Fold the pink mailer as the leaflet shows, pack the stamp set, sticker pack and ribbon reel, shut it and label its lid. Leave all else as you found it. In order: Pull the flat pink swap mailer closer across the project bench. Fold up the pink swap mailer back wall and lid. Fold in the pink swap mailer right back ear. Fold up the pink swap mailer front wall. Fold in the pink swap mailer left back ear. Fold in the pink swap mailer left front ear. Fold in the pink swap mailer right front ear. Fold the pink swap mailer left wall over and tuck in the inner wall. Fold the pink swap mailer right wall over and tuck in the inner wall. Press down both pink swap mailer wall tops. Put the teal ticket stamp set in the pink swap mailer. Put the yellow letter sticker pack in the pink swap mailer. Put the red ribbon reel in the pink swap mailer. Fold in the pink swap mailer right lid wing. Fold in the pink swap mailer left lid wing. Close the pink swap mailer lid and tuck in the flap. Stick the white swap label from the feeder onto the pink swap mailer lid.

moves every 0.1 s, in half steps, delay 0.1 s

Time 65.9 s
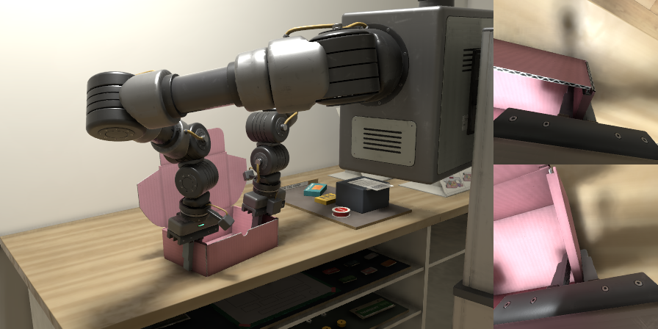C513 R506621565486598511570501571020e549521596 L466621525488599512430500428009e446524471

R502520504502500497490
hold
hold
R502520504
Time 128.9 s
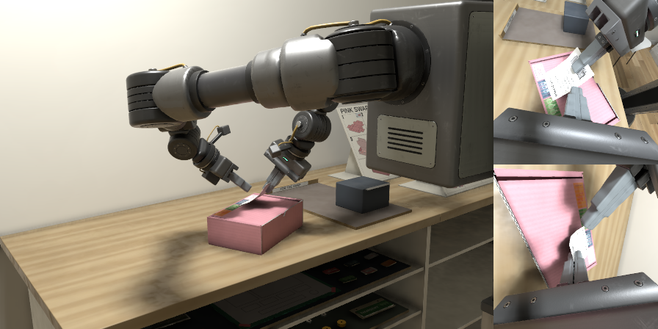C513 R512595581449581530430441540000e590505592 L499591578567566535547499412000e460524492

R509536493 L508536565502474501500
R505526499 L511534551502476501500
R504514498 L510532529500484500500
L504530512
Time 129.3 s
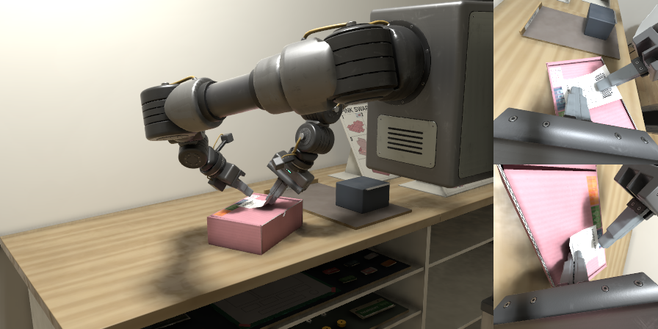C513 R514601580449581530430441540000e590510592 L501598589561565544559500419000e465531497

L500530500
R500500500500500500514 L499528497
L500516500
L501512498
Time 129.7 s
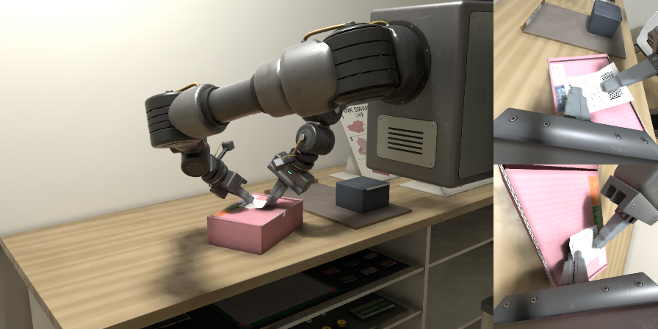C513 R514601580449581530430441540012e590510593 L501602589561565545560500420000e466533498

hold
R500502500498500499500
R511500493494500490500
R525500485489500479500
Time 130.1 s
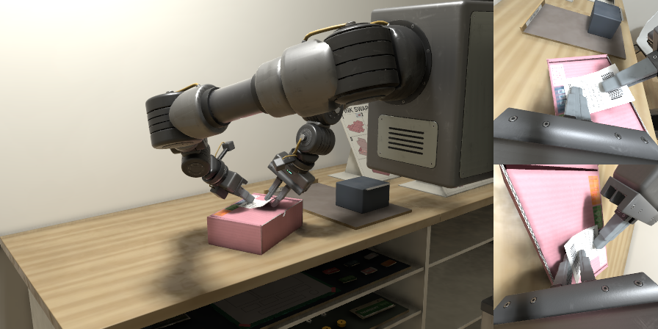C513 R515601579451582528429443541014e590509592 L501602589561565546560500420000e466534497

R543496475482500468500
R556494468477500461500 L499510497
R566484463475500457500 L506496494
R570478472476502458540 L514484488
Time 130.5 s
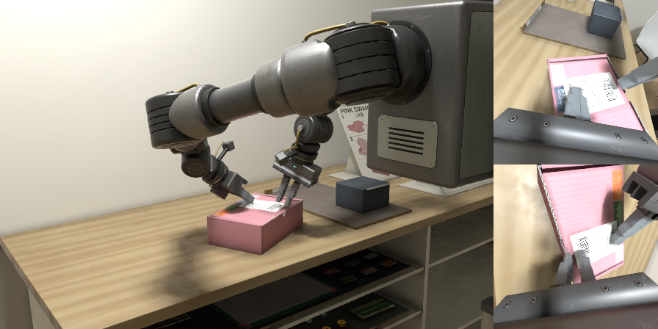C513 R525599573473595516418469547014e589504592 L502602589561565545560500420000e466534497

R570480523482500468540 L537482478e483492474
R566484584490500482540 L553492469
R556486624493500489532 L542514476
R544486633493500491500 L520528493
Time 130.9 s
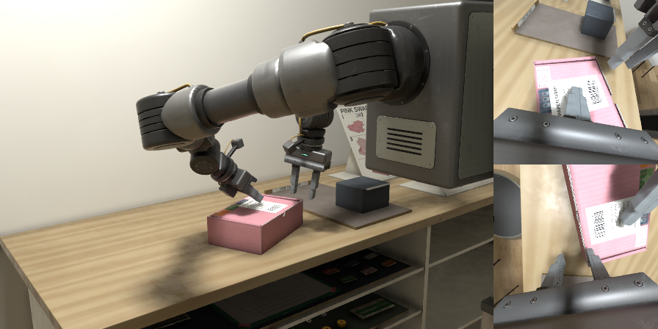C513 R538596585488599507414487550056e598500598 L510600584561566545560500420000e463534492

R526486628496500491500 L502524501500500500500
R516484621496500491500 L498508499
R509484615496500491500 L503496490
R506484611496500491500 L514484488
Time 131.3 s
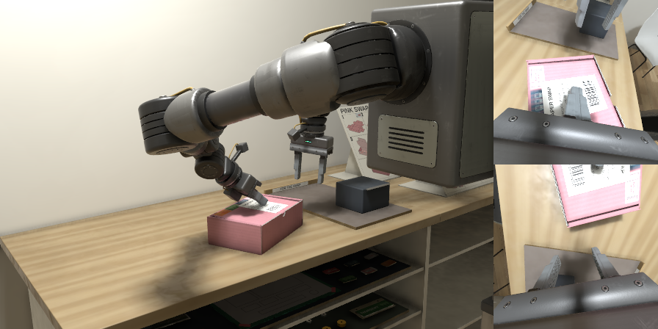C513 R542593607494600503414493550060e602498601 L510602584561565546560500420000e464535492

R503486597496500491500 L535480481
R500486579495500492500 L549492473
R498490546 L538514476
L514528488
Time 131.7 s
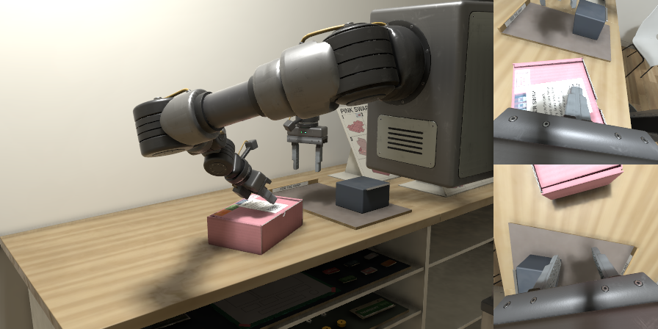C513 R543590626500600499413500550060e594500595 L518601579560566545560500420000e462537489

L501524498
L502508501
R501502503 L501488498
L495464492496498502540
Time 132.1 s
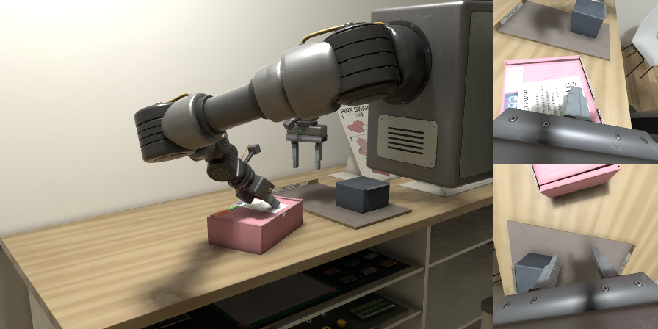C513 R543590627500600500413500550060e594500595 L518602579561565545560500420000e462538489

L472448458489492510540e469452465
R501498498 L448452415481484517540e456438437
L435462391476480521540e456436422
L432472387475478522536e463440425
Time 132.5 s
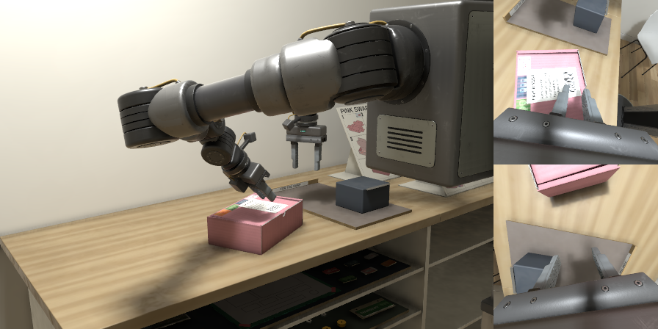C513 R543590627500600500413500550060e594500595 L510593565550575543567498426038e455527478

L432482395474478524500
L434488400472478523500
L438492405472478523500
L441496411473478521500
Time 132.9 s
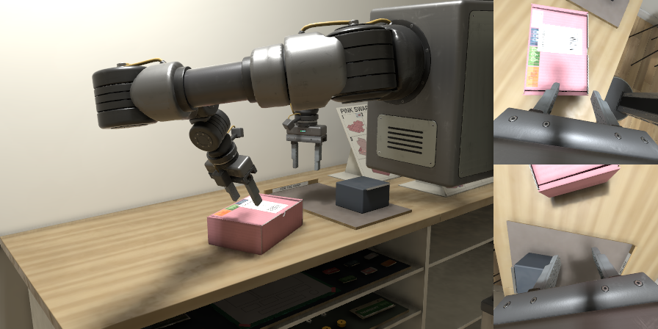C513 R543590627500600500413500550060e594500595 L496590545530589535579498438060e450517466

L448500420473478521500
L456502434473480521500
L474502461482488515500
L489500487
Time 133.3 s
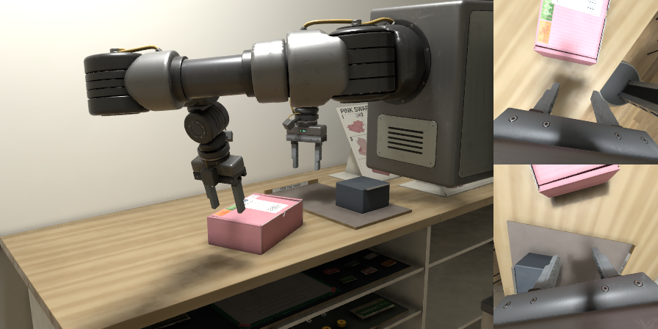C513 R543590626500600500413500550060e594500595 L487590532514596523586500449060e450513463

hold
hold
hold
hold
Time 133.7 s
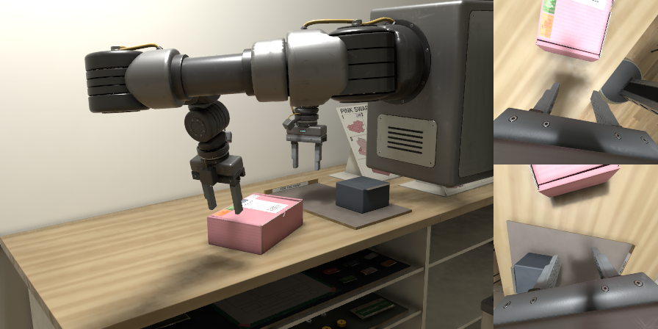C513 R543590627500600500413500550060e594500595 L487590531513597522586500449060e450513464

L502500501
L503500502
hold
hold
hold
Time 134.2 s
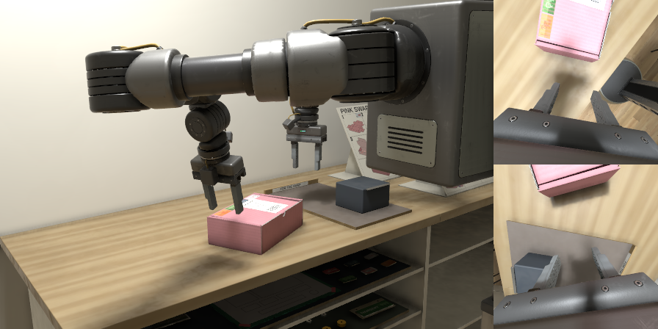C513 R543590627500600500413500550060e594500595 L488590532513597522586500449060e450513464

hold
hold
hold
hold
